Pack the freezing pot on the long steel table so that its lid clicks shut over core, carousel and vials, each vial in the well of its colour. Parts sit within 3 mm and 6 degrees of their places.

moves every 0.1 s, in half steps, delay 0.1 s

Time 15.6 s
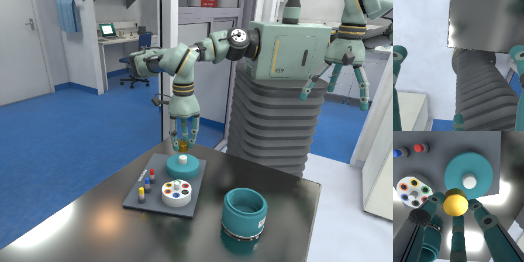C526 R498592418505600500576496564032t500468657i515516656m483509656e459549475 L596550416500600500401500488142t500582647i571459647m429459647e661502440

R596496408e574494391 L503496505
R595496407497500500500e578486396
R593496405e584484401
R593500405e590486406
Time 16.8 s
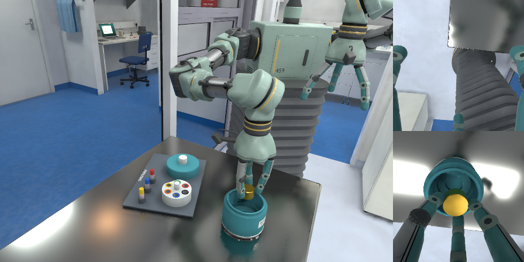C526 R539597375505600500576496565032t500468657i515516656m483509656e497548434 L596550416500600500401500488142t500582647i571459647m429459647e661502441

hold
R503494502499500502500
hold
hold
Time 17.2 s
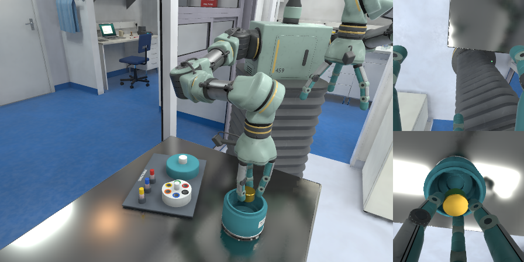C526 R539598375505600499576497565032t500468657i515516656m483509656e497548434 L596550416500600500401500488142t500582647i571459647m429459647e661502441

R500510503
R498524503501500498500
R499544504
R500552503
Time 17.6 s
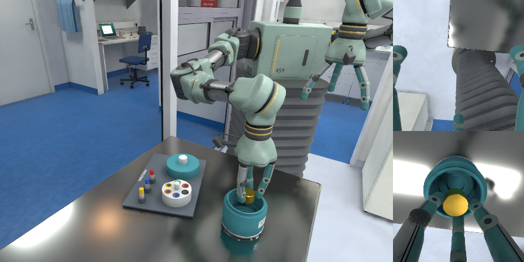C526 R539600375505600499576497565032t500468657i515516656m483509656e498549434 L596550416500600500401500488142t500582647i571459647m429459647e661502441

R502554504
R502546504
R502534504
R502526504
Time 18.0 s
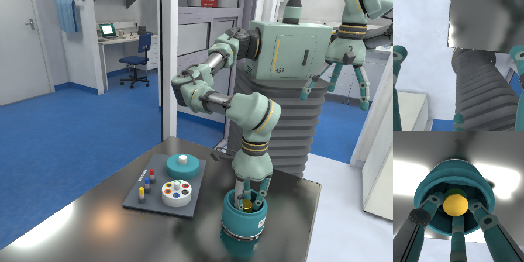C526 R539610375505600500576496565032t500468657i515516656m483509656e498556435 L596550416500600500401500488142t500582647i571459647m429459647e661502441

R500514503
R502508504
hold
R503498502
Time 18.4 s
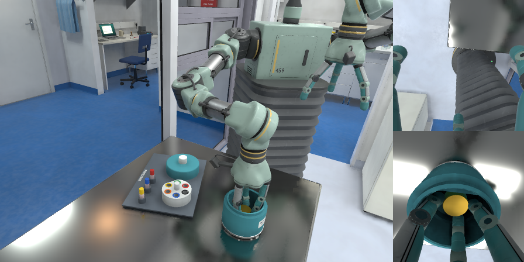C526 R539614375505600500576496565032t500468657i515516656m483509656e499557436 L596550416500600500401500488142t500582647i571459647m429459647e661502441

hold
hold
hold
Rt500491500
hold
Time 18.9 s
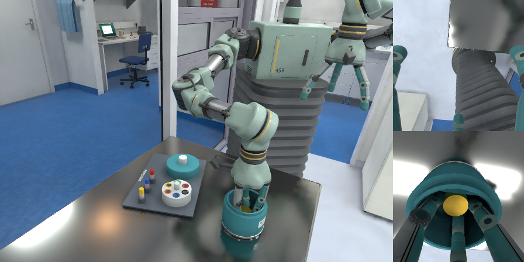C526 R539614375505600500576496565033t500467657i515515656m484508656e499557436 L596550416500600500401500488142t500582647i571459647m429459647e661502441

Rt500491500
R500498503t500491500
Rt500491500
R500498503t500491499
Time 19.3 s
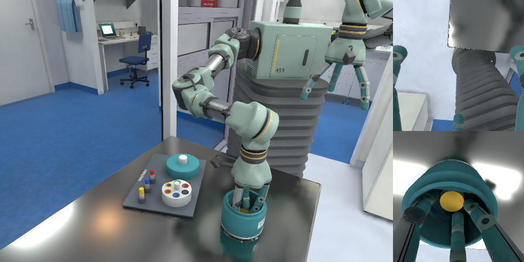C526 R539614375505600500576496565032t500458657i511510655m486506655e499557436 L596550416500600500401500488142t500582647i571459647m429459647e661502441

hold
Rt500491499
Rm500502500
Rt500491499
Ri500503500
hold
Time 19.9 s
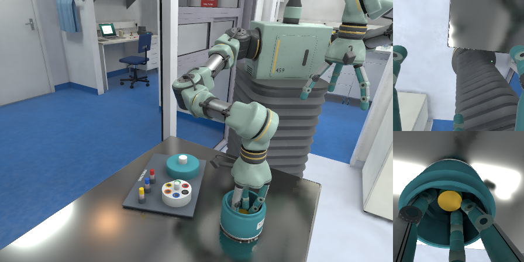C526 R539614375506600500576496565029t500456656i509506654m489503654e499557436 L596550416500600500401500488142t500582647i571459647m429459647e661502440

hold
R502486501t500498500i501503501m499502500
R502474501
R502450501m498502501
R502434504t500498500
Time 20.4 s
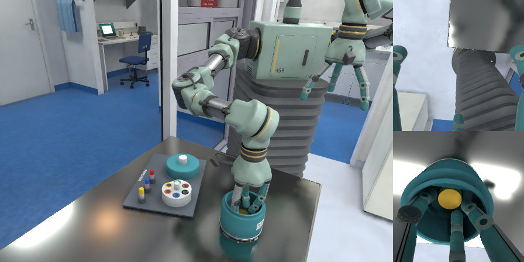C526 R539612375505600500576496564030t500456656i510508654m488504653e499556435 L596550416500600500401500488142t500582647i571459647m429459647e661502440

R502428504t500498500
R502434504t500498500
R502454504t500498500
R502472501t500498500
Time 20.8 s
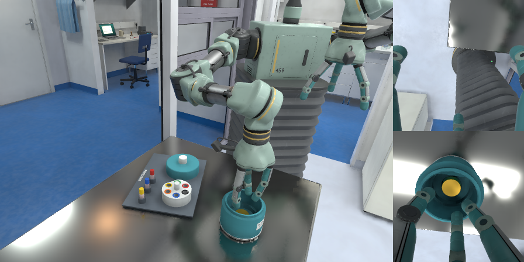C526 R539599375505600499576496565033t500453656i510509655m487505654e497549434 L596550416500600500401500488142t500582647i571459647m429459647e661502440

Rt500498500
Rt500498500
Rt500498500
Rt500498500
Rt500498500
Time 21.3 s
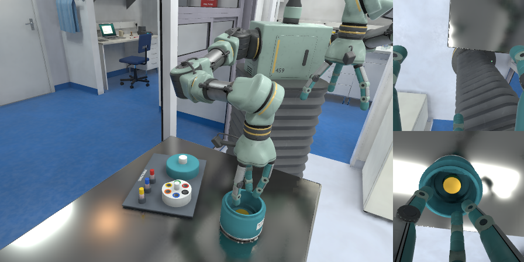C526 R539599375505600500576496565036t500449656i510509655m487505654e497548434 L596550416500600500401500488142t500582647i571459647m429459647e661502440

Rt500498500m500501500
Rt500494499i509505502m491506502
Rt500485496i530516502m472518502
Rt500476493i548525497m454528497
Rt500476492i545523493m455528492
Ri536519490m467520490
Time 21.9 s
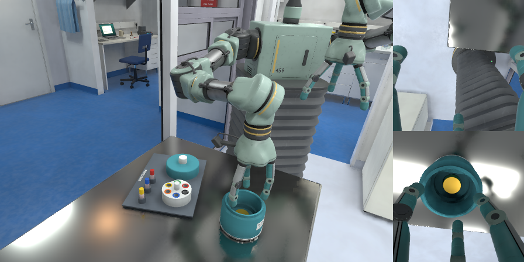C526 R539599375505600500576496565101t500429651i544527656m454526656e497548434 L596550416500600500401500488142t500582647i571459647m429459647e661502441

R502496504i520511492
Rm492505496
hold
R499496504t500505500i498499499m502499499
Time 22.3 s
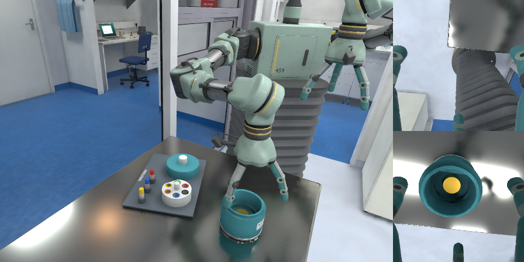C526 R539598375505600500576496565142t500418647i569540647m430540647e497548434 L596550416500600500401500488142t500582647i571459647m429459647e661502441

R484490510t500514500i490494500m510494500
R462484519500500503500i490494500
R432482530t500509499i491494499m509495499
R406486540500500503500t500505499i491495499m509495499
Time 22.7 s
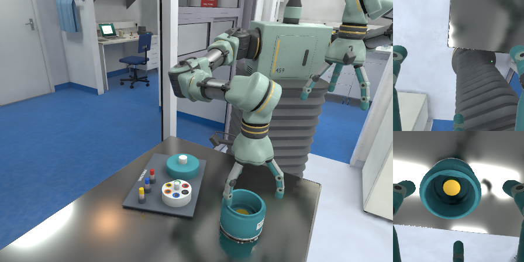C526 R537598376505600500576496565125t500431647i561536647m438536647e495547435 L596550416500600500401500488142t500582647i571459647m429459647e661502440

R387490548500500503500t500504500i490494500m510495500
R378494551500500503500t500505500i489494500m511494500
R374500553500500503500t500506500i489494500m511494500
R376506552500500503500t500508500i489494500m510494500
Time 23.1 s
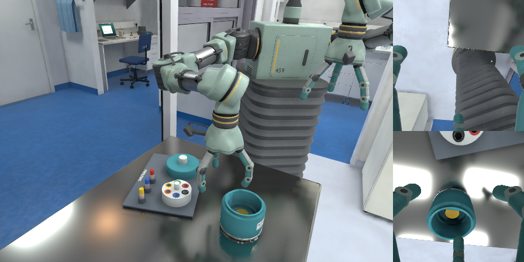C526 R516596384503600500576498565100t500438647i548528647m452528647e478545448 L596550416500600500401500488142t500582647i571459647m429459647e661502441

R387518548501500506500t500508500i489494500m510494500
R402528542t500509500i490494500m510494500
R429540531t500509500i490494500m510494500
R455546521t500508500i490494500m510494500
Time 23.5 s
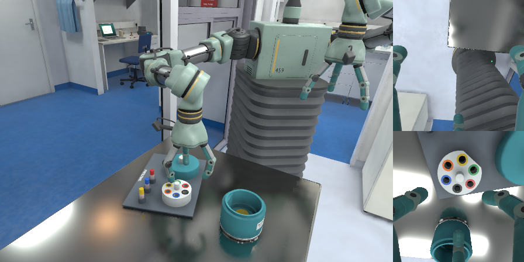C526 R498599391501600500576499565077t500447647i537521647m462522647e470545456 L596550416500600500401500488142t500582647i571459647m429459647e662502441

R478534511t500512500i496498500m509495500e498524509
R492518507t500512500i496498500m504497500
Rt500512500i497498500m503498500
Rt500502499i495497499m505497499
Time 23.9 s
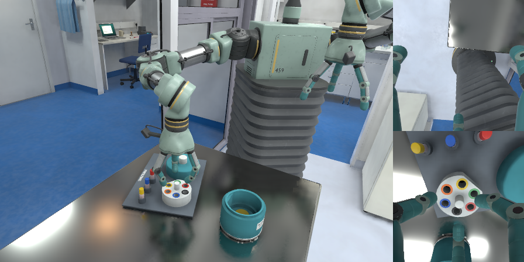C526 R492606394501600500576499565052t500463647i528516647m473516647e467548461 L596550416500600500401500488142t500582647i571459647m429459647e662502441

Rt500511496i482490493m517490493
Rt500502499i498499499m502499499
Rt500512497i489494495m511494495
Rt500499502i509505503m491505503
